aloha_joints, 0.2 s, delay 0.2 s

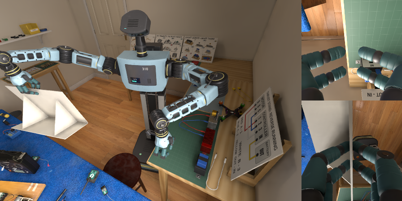R joints 151 64 -141 63 -74 116 -10, 406 -551 391, -17 0 -99, -99 0 17, 0, tips 19 -6 130, 19 6 130, -19 6 130, -19 -6 130. L joints 102 47 -112 105 88 -81 41, 477 218 151, 4 14 -99, -96 27 0, 17, tips 19 16 109, 19 -17 109, -19 -16 109, -19 16 109. Torso joints 721. Base. Camera 869 293 800, -75 -25 -62, -25 96 -8
[1.784, 0.820, -1.946, 1.832, 1.542, -1.411, 0.719, 0.15, 0.019, 0.016, 0.109, 0.019, -0.017, 0.109, -0.019, -0.016, 0.109, -0.019, 0.016, 0.109, 2.630, 1.109, -2.460, 1.098, -1.293, 2.017, -0.174, 0.00, 0.019, -0.006, 0.130, 0.019, 0.006, 0.130, -0.019, 0.006, 0.130, -0.019, -0.006, 0.130, 0.721, 0.000, 0.000, 0.000]

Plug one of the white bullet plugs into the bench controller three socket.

[1.784, 0.822, -1.946, 1.834, 1.541, -1.410, 0.719, 0.15, 0.019, 0.017, 0.109, 0.019, -0.017, 0.109, -0.019, -0.017, 0.109, -0.019, 0.017, 0.109, 2.631, 1.108, -2.459, 1.098, -1.293, 2.018, -0.173, 0.00, 0.019, 0.020, 0.114, 0.019, -0.035, 0.090, -0.019, -0.036, 0.087, -0.019, 0.034, 0.092, 0.721, 0.007, -0.001, -0.029]
